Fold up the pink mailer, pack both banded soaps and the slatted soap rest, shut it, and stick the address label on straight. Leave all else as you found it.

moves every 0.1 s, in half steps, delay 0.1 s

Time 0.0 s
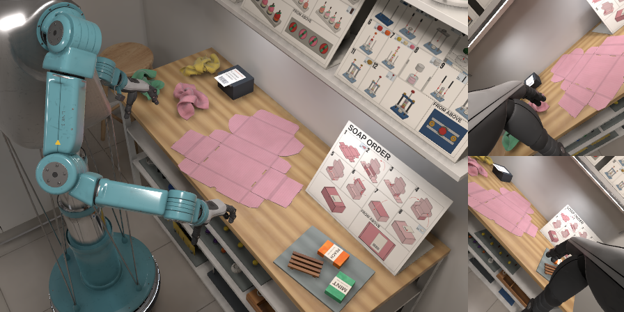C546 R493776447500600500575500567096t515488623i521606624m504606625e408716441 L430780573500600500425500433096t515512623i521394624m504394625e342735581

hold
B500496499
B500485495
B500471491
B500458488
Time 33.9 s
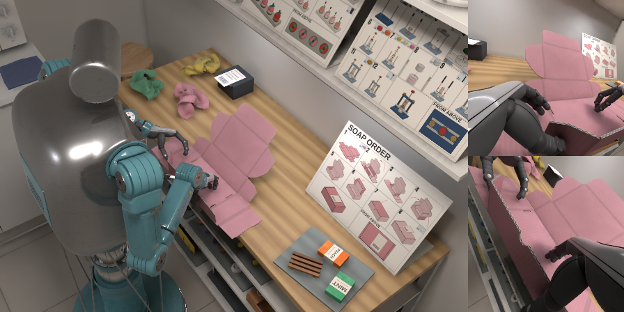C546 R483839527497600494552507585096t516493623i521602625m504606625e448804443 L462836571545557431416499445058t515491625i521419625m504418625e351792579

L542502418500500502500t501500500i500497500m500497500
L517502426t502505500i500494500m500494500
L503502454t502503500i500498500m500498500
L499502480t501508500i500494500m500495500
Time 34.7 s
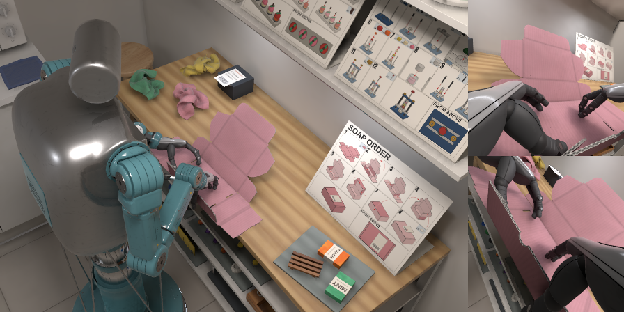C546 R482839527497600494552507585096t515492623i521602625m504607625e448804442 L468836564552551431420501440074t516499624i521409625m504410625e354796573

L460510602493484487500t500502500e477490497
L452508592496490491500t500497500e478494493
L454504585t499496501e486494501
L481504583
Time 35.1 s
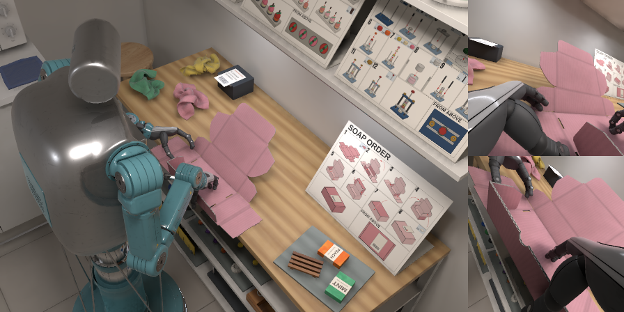C546 R483839527497600494552507585096t515492623i521602625m504606625e448804442 L459837584561545434425505434074t516499624i521409625m504410625e350794573

L512502577
Rt501500500 L541502560
L554502538
L555502499
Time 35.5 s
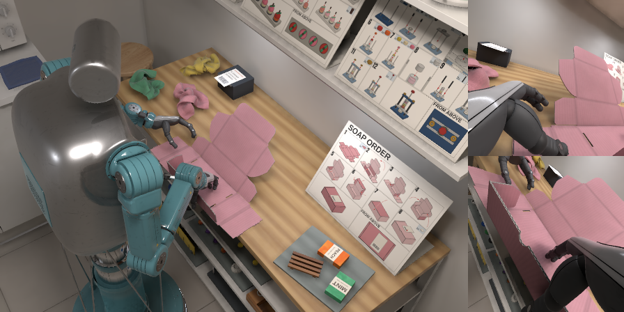C546 R483839527497600494552507585096t516492623i521602625m504606625e448804442 L465837597561545434425505434073t515498625i521409625m504410625e359795579

L546502458
L510502438
Rm499501501 L472500433
L463502420
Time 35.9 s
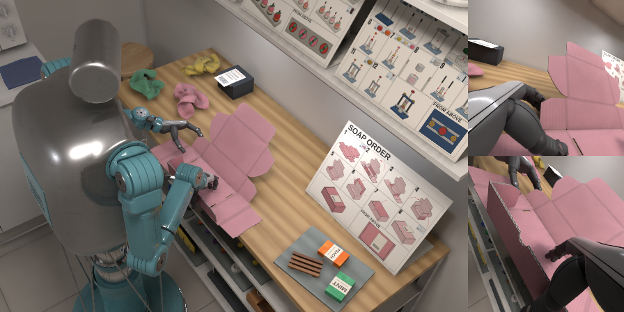C546 R483839527497600494552507585096t516492623i521602625m504606625e448804442 L467837586561545434425505434073t515498625i521409625m504410625e357796575

L478502407t500502500i500499500m500497500
L515502406i500499500e490502482
L548502417e525512494
L564502448498500500500t500503500i501500501m500497500
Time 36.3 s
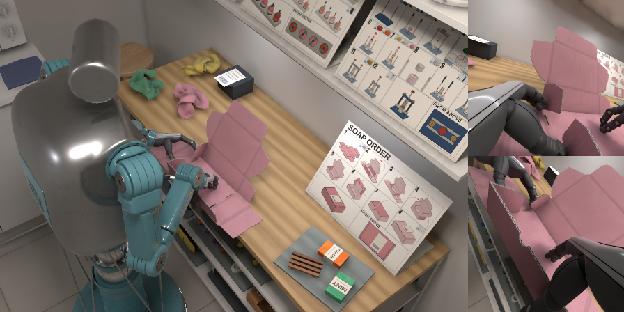C546 R482839527497600494551507585096t516492623i521602625m504606625e448804442 L469837567561545435425505434077t515499625i521406625m504407625e354797570

L556500483500496500500t500502500i501500501m500499500
Rt499501500 L506496509506498499500m501498500
L449492520512504497500i500501500m501500501
Rm501500501 L427490540517508494500t500498500m500501500e440476506
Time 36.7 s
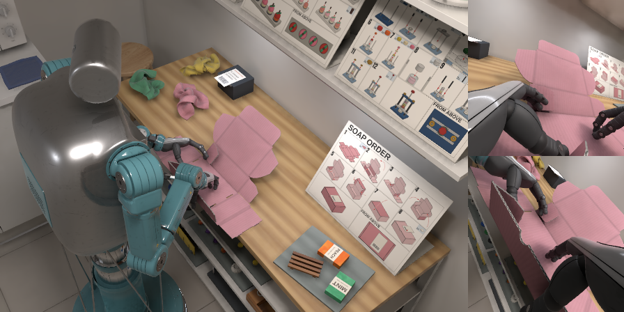C546 R483839527497600494552507585096t517492623i521602625m503607625e448804443 L470836566562547437426508434079t515501625i522406626m504407625e354796572

L433486557520510487500t501491501i499504500m500504500e456490471
Rt499500500m502499500 L439486564519510483500t501482501i499510501m500507500
L438488566518508481500t501476499i499515500m500509499
L426494552521504483500t500503499i500500499m500501500
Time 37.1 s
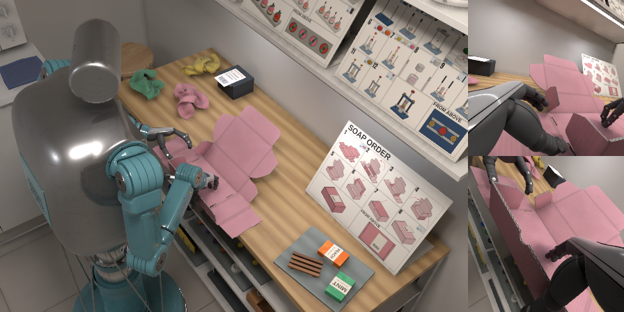C546 R483839527497600494552507585096t516492623i521603625m503608625e448804443 L456834579563549439423525441056t516485625i521415626m504413625e347795566

L418498534521500483500t499504499i500499499m500502500
Rt499501500m502498501 L411504523518500481500t499511499i501495499m500498500
L413506523518500481500
Ri500503499m502497502 L442504516514500489500t500503500m500499500
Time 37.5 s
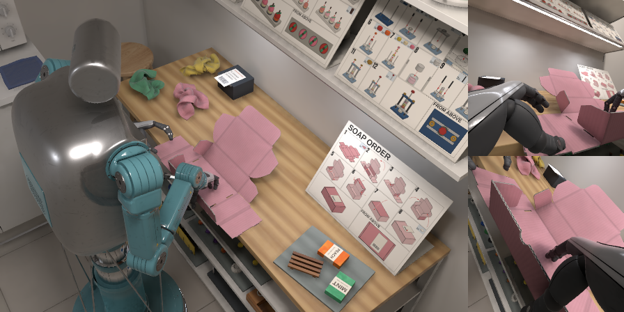C546 R483839527497600494552507585096t516492623i521603625m504608624e448804443 L437833586569548447428544446063t515491624i521414625m504414625e341793555

Rt498500500 L477502506505500495500
hold
Rm502497502
Rt499501500
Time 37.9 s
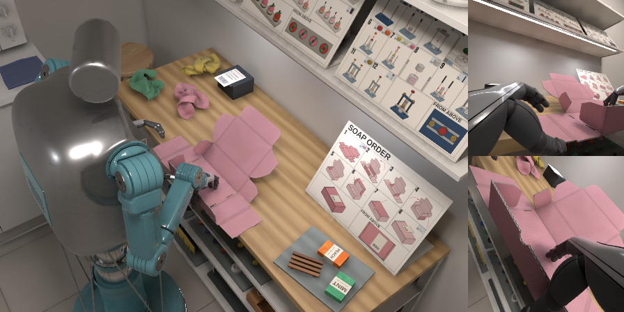C546 R483839527497600494552507585096t515491623i521605625m504607625e448804443 L434833587571548448429547447065t515493624i521413625m504413625e340793554

hold
Rm502497501 L502502501
L504504501
hold
Rm502496501
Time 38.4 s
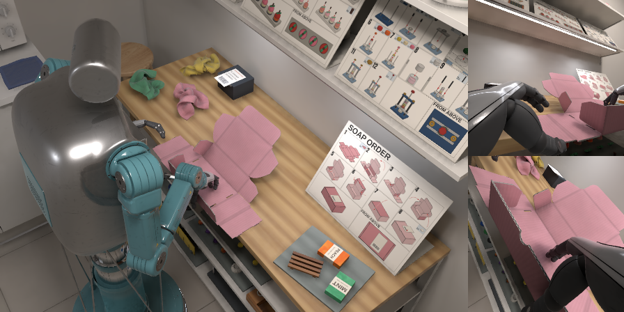C546 R483839527497600494552507585096t515492623i521605625m504607625e448804443 L435834587571548448429546447065t515493624i521413625m504413625e341793554

hold
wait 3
L502518501503512495500i500501500m500501500
L504536501505522488500m500500501
Rm503495502 L508542500506526484500t500496500i500504500m500501500
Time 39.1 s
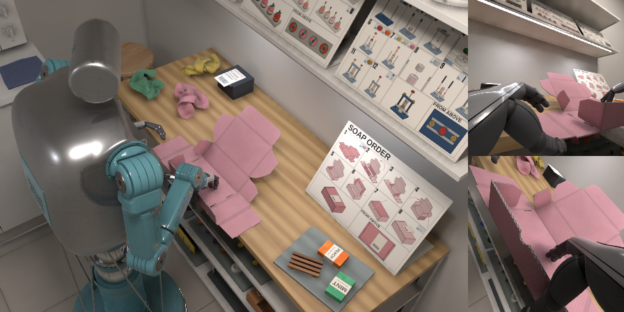C546 R483839527497600494552507585096t515492623i521605625m504607625e448804443 L435837586568546443427550453064t515493625i521414625m504413625e345795558

Rt500501500 L513538501507526486500t500499500i500501500m500501500
L538524520504522493500
Rm502495502 L562502535501520498500t500502500i500498500m500499500
L551458525502520501500m500499500e527492555
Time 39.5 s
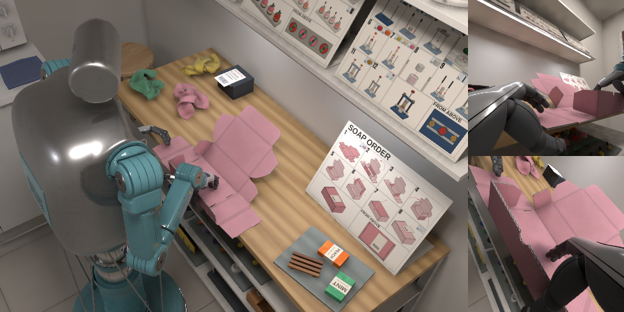C546 R483839527497600494552507585096t516493622i521605625m504607625e448804443 L442842589561543434425557467062t515492625i521415625m504414625e360799569

L528418506503522503500t500503500i500497500m500498500e479482540
L523402484504522507500t500503500i500497500m500497500e464478529
L535404473504518509500t500503500e472480527
Rm502495501 L546412460503512514500t501505500i500496500m500496500
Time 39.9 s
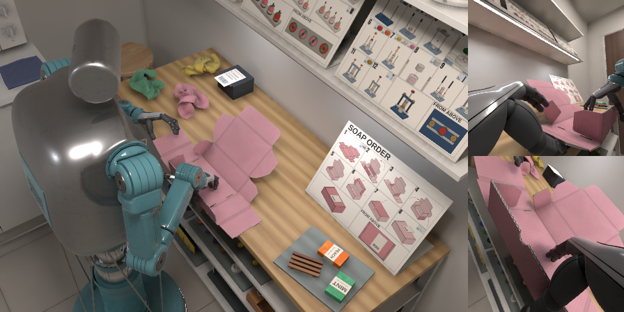C546 R483839527497600494552506585096t516493622i521605625m504607626e448804443 L448824587548548427418554481070t514497624i522412625m504411625e355795577

L554424450504506518500t501503500
L560438443505500519500t501505500i500495500m500495500
L565450435503496520500m500497500
L567466429503494520500t501504500i500495500m500495500
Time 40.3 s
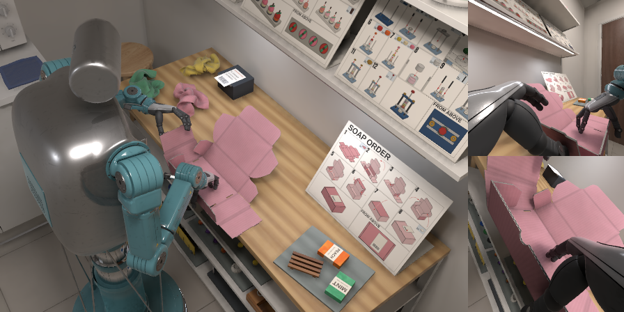C546 R483839527497600494552507585096t516493622i521605625m504607625e448804443 L460810575539557428411542485081t515503624i522407625m504407625e354791583

L567482427507492519500m500497500
L563502429510492518500t502504500i500495500m500495500
L557520435514492515500t502502500
L549544445520492514500t502504499i500495500m500494500
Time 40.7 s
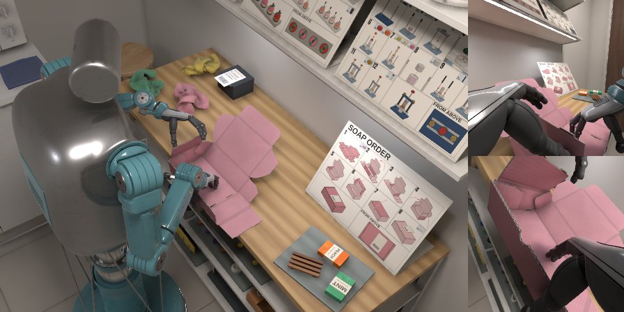C546 R483839527497600494552507585096t516493622i521605625m504607625e448804443 L473810560534567434407531483092t514509624i522401625m504402625e363792586

L535552459524490513500t503501500i499497500m500497500
L499508488517490502500t503502500i500496500m500496500
Rm501495501 L460460514509492494500t502499500i500499500m500498500
L431454521512492499500t500502499i500497500m500496500e432480500
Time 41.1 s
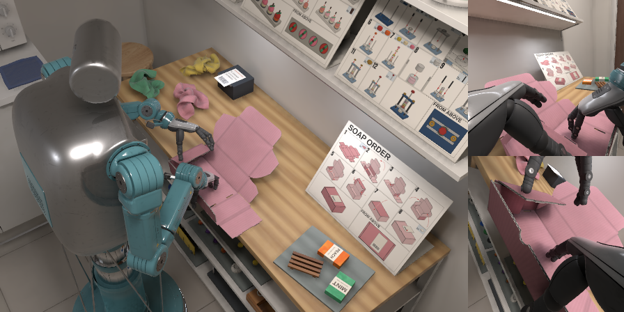C546 R483839527497600494552507585096t516493622i521605625m504607625e448804443 L473811557536575445407531481096t517512623i521397625m504397625e362794582

L426476509521492511500t500500499i500499500m500498500e436484489
L448512498524492521500t499502499i500498499m500498500e466498477
Rm502494502 L473542492524490525500t499499501i500501500m500500499
L489558488525490527500t498500501i500499500m500498500
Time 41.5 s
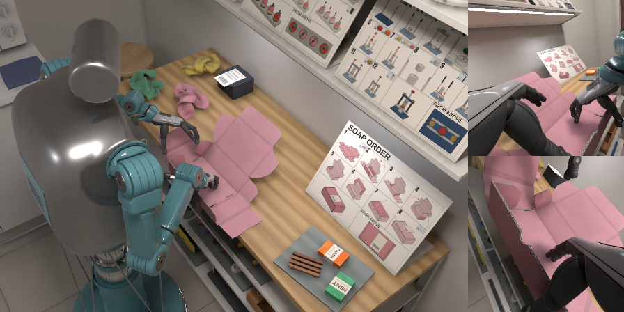C546 R483839527497600494552507585096t516493622i521605625m504607625e448804443 L462812558530587460405523479096t516513622i521396625m504395625e354794577

L497560488525492529500
L504560489525494529500
L510556489525496527500
L516552490523498527500
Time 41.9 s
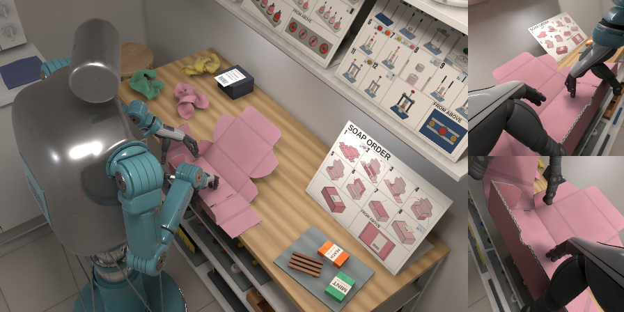C546 R483839527497600494552507585096t516493622i521605625m504607625e448804443 L461825556513597478403508477096t515512623i521395624m504393625e362799570

L520550491523500529500
Rt499500501 L522550491525502529500
L520548491523502527500
L508544492514502517500
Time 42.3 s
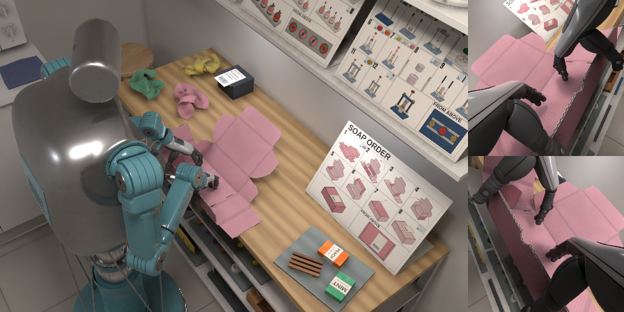C546 R483839527497600494552506585096t515492623i521605625m504606625e448804443 L465836554492600495403491478096t515514622i521395624m504393625e376802565

Rt500498501 L499540494
Rt500496500 L495526497
Lt501497501
Lt501496501
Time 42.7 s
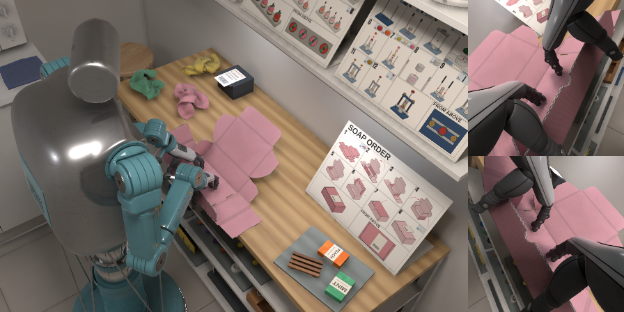C546 R483839527498600494552506585096t515489623i521605625m504606625e448804443 L465839554492600498403492478096t515514622i521395624m503393625e376803564

Rt500499500 L496520501
Lt500497501
hold
Lm502500502
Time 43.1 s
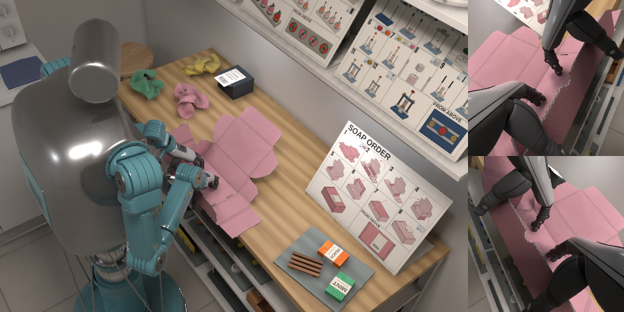C546 R483839527498600495552506585096t515488623i521605625m504606625e448804442 L465839554493600499403493478096t516512623i521395624m503394624e375803564

R501510487497500513500t500502501i500499501m501491502e516500490
R515492476507504523500e537496466 Lt499498500
R534484463517508529500t500505501i500496501m499493500e542490451
R551486453521510530500t500502501m499503499
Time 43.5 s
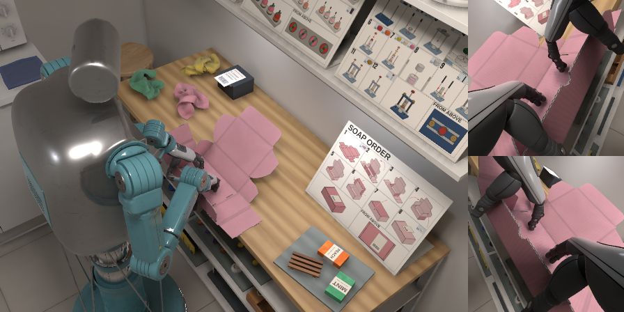C546 R486837523486599502554506584096t515490624i521603625m505599627e453803436 L465839554493600499403493477096t516511623i521395624m504394625e375803564

R555494446523512529500t500510503i500491502m499501499
R558498443525512527500t500519504i500486502m500496500
R562500469524512525500t500522503i500485501m500493500 Lt499500499
R567502513524514525500t500527502i499483501m500492500 Lt499499499m502499501
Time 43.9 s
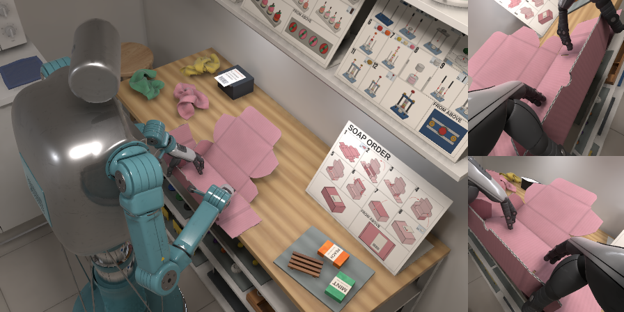C546 R497835514468592521560502580073t515505627i521589627m504597626e459799425 L465839554493600499403493477096t515510623i521395624m504394625e375803564

R554502553524514525500t500514500i500493500m500496500 Lt499498500
R523502573526512525500t500513499i500493500m500497500 Lt500496501
R482504572526512525500t501503500i500501500m500501500
R441504565524514525500t501508497i500494498m500495499
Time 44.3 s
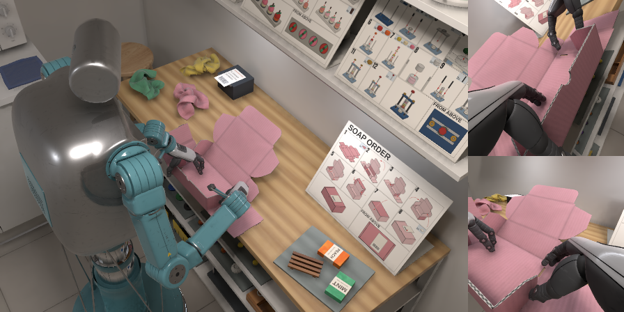C546 R502835527455579542567500574051t515521627i521580627m504593626e461802434 L465839554493600499403493477096t516509623i521395624m504393625e375803564

R428506544524514525500t501481497i500511498m500498500e445508503
R440506514526512525500t501477496e457498475
R463506492524510521500t500472496e468494471
R483506490516510517500t500481496e477496481
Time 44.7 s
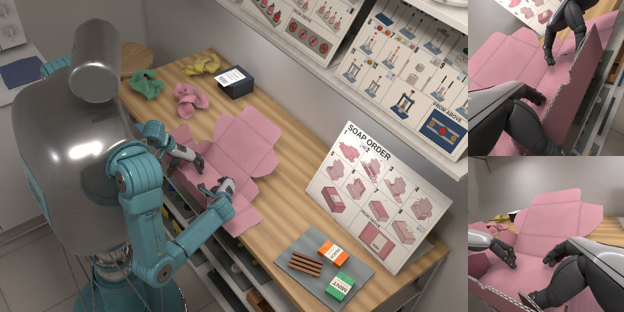C546 R490835533447561559574499567070t515506624i521589625m504591626e452802432 L465839554493600499403493477096t516508623i521395624m505393625e375803564

R517508484515512513500t500485497e493498487
R561508469521516509500t500489497e510498489 Lm499503502
R588508448522520507500e518496488
R589508434518518506500t500499499e517494486 Lm498503502
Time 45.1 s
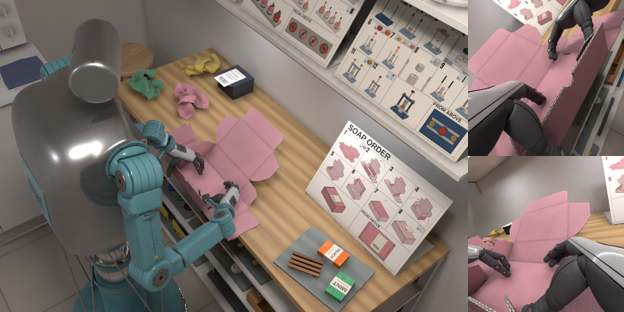C546 R500836527450548572581496558083t516493621i521591625m504591626e453801430 L465839554494600499403494478096t515508623i521395624m506392625e375803564

R578508428511510504500t500508502
R570508430504504501500t500510503 Lm498503502
R570508450t500510503 Lt501498501m498503501
R576512482t500505502 Lm497504501
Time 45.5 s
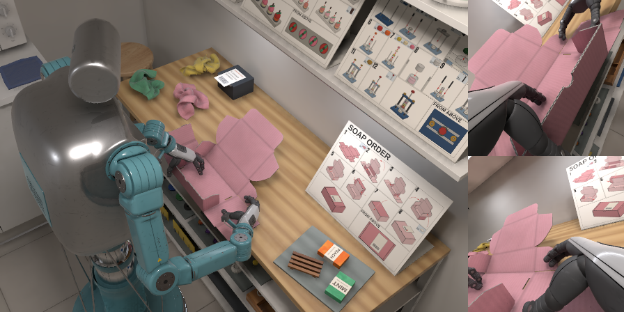C546 R515837513453543577584495554075t516501624i521591625m504591626e459800427 L465839553494600499403494479096t515508623i521395624m506393625e375803564

R575510515
R565506542
R534502556
R490502560 Lt501499500m497504502
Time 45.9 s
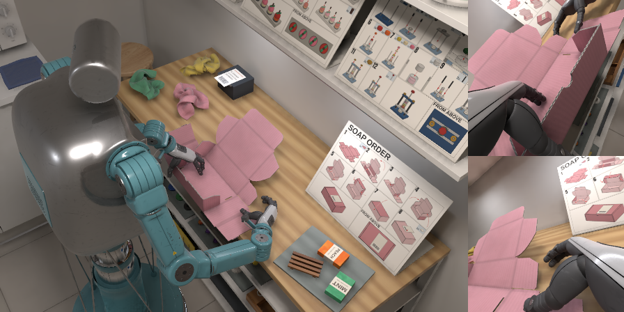C546 R528838520453543577584495554073t516503625i521591625m504591626e471800436 L465839553493600499402493479096t515507623i521395624m505393625e375803564

R449500537
R423496498 Lm497505502
R409496479
R402494493
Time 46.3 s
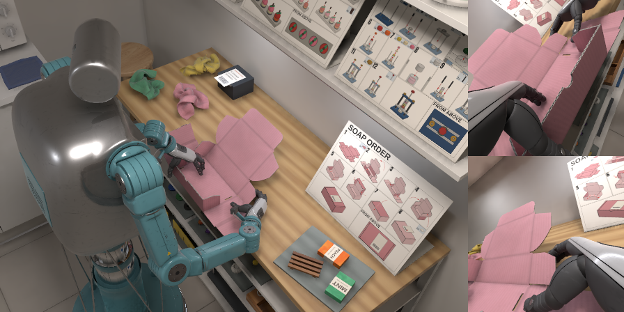C546 R514837522453544577584495554073t516503625i521591625m504591626e460801432 L465839553494600499402493479096t516507623i521395624m504393625e375803564

R408496528t500498500i500502501m500502500
R425498565i501500501
R451500579500500502500t500496500i502500501m500504500e490508529
R484502570500502502500t500496500i502497501e513508530
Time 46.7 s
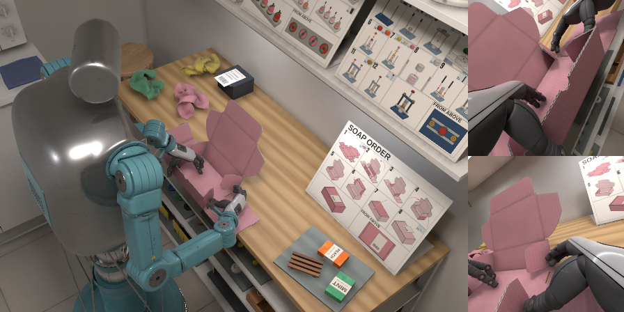C546 R498837531454544577585495553077t515501625i521594626m504592626e450802433 L465839554493600499403493478096t516508623i521395624m500396625e375803564

R513500522503502503500t500500499m500501500e522502507 Lm503502502
R517496461508498508500t500506500i500497500m500498499 Lm504501502
R528490426513496513500t500515500i499492500m499495499
R546482425519496518500t501523499i499485500m500491499 Lm503500502
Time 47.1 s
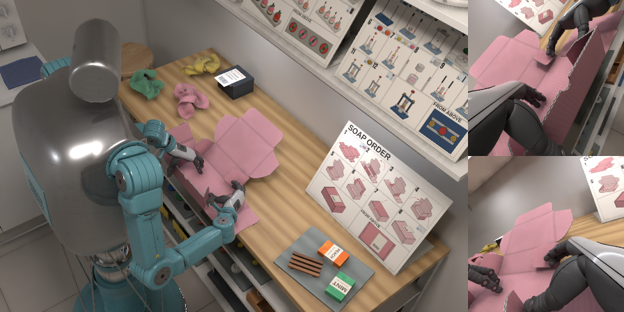C546 R501835527452537579585497553071t515505625i521592626m504591625e453801429 L465839554493600500403493477096t516508623i521395624m500396626e375803564

R557472447519500520500t501528497i499482499m500489499 Lm504500502
R549466474517502521500t500494500i500501500m500500501 Lt499498501
R527476494511500514500 Lm505499501
Ri501510500 Lm505499501
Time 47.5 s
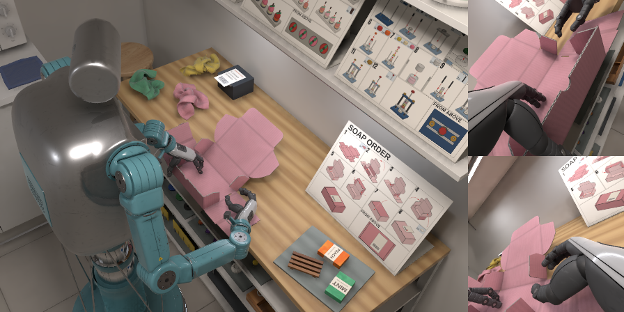C546 R510829520448521583585502553056t516514625i521584626m504586625e458801429 L465839554494600500403494477096t516508623i521395624m501396626e375803564

R502500501m500502500 Lm506499500
hold
L502500500500500500500t499499500m507499501
Rt500499500 Lm507499501
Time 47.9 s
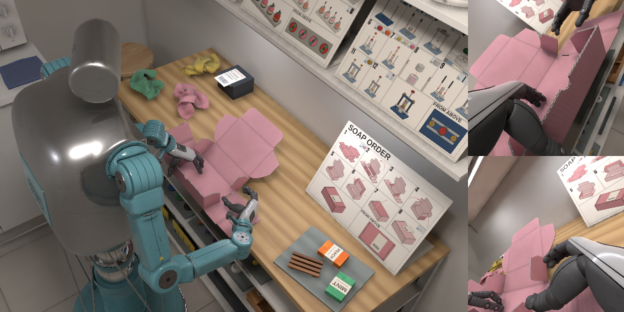C546 R510829520448520583585502553067t515506625i521588626m504588625e458801429 L465839554494600500403494476096t516507624i521395624m505394626e374803564

Lt499500499m503499500
Lt500503500m499500500
R500500500 Lt500504500m498500499
Lt500505500
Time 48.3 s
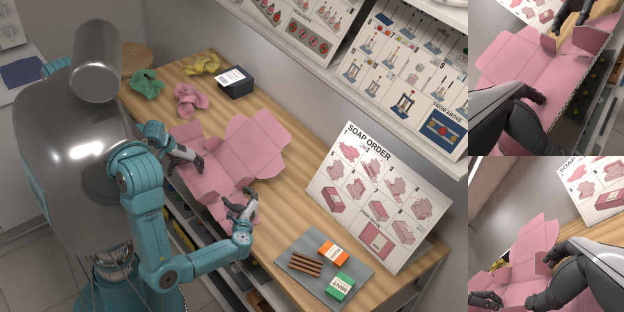C546 R510828520448520583585502553068t515506625i521588626m504588625e458801429 L465839554494600500403494477096t515510623i521395624m507394626e375803564

R502498500 L498506500497502503500m497500499
R504494499502500501500 L495516497496502507500m498500500
R507480504506500507500 L493518496496502509500m498500500
R513464513510502514500t500505500i500497500m500498500
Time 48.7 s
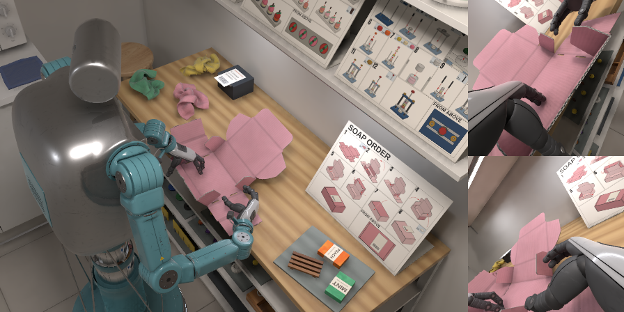C546 R511826520447517583585502553068t515506625i521588626m504588625e459801429 L465839554492600498403492478096t515513623i521395624m504392624e375803564

R514464515510502514500t500501500i500499500 L494518499m499502502
R508482508506500507500t500503500i500498500 L494518499m500502502
R503496503t500510500i500493500m500495500
Rt500502500i500499500m500499500 L494518499496500509500m500503502
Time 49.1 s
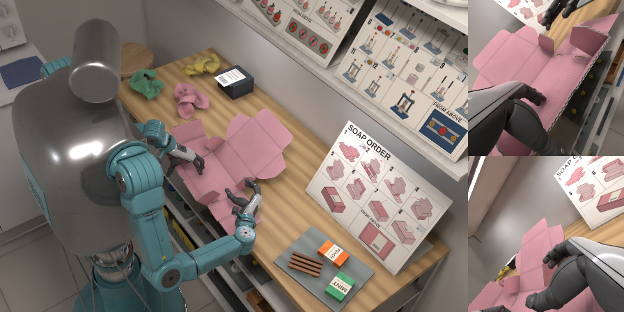C546 R513821522447511584585505553061t515510625i521585626m504586625e460801430 L465839554493600499403493478096t515512623i521395624m504392624e375803564

Rt500507500i500495500m500497500 Lm500503503
Rt500495500i500503500m500502500
L496518499t500498501i500503501m500504502
L498520500496500511500t500494502i500505502m501505501
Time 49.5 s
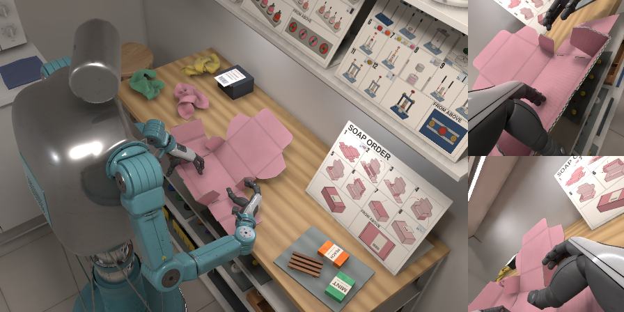C546 R513821522447511584585505553059t515511625i521584626m504585626e460801430 L465839554493600498403493478096t515512623i521395625m503393625e375803564

L500518500495500514500t500487503i499511503m501507501
L500518500495500514500t500478504i499516503m501510501
L502518500495500514500t501471504i499519503m501512502
L500518500495500514500t501476502
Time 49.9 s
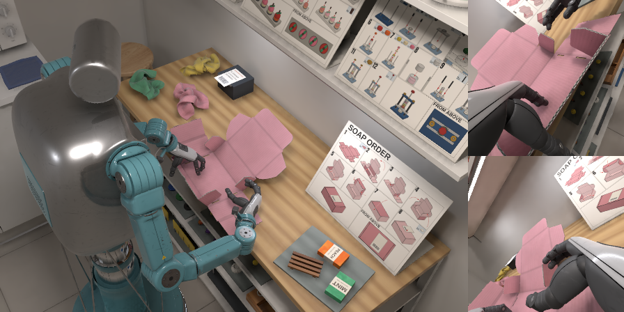C546 R513821522447511584585505553062t515509625i521585626m504586625e460801430 L466839554491600497403491478075t515495627i520412628m504398624e377803565

L498518500495502514500t501479501i500512499m500513502
L498520499495502514500
L498522499495500514500t500491500i500507498
L498522499495500515500t501494499i500507498m500506500
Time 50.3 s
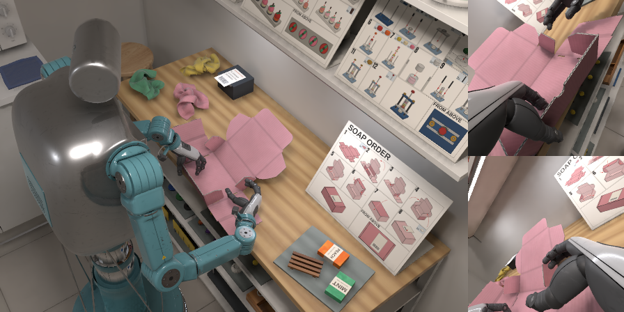C546 R513821522447511584585505553062t515509625i521585626m504586625e460801430 L468838554488599495403488479048t515477628i520421628m504407625e380803565

L498520499t501493497i500509498m501512500
L498520499495500514500t502474489i500528493m501535497
L498520499495500514500t501479492i500523495m501526500
L498520499495500512500t499500498i501502499m500512500
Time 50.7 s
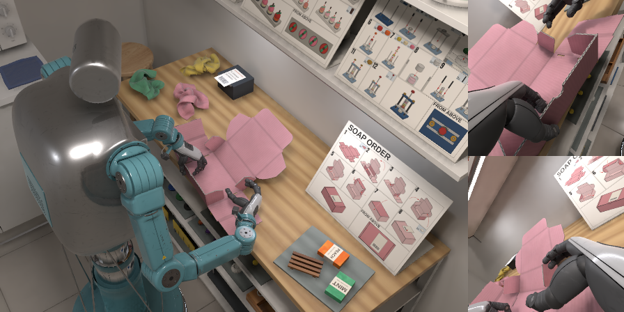C546 R513821522447511584585505553062t515509625i521585626m504586625e460801430 L468839554483598494404482479008t517462622i520445623m504433623e383803565

L505510503496500507500t499515502i501484502m500494502
L507508503496500507500t499525502i501477502m500488502e517496512
L507508503497500507500t499513501i501487502m500493503e518494514
L504510501497500507500t499513500i500482502m500487503e514496509
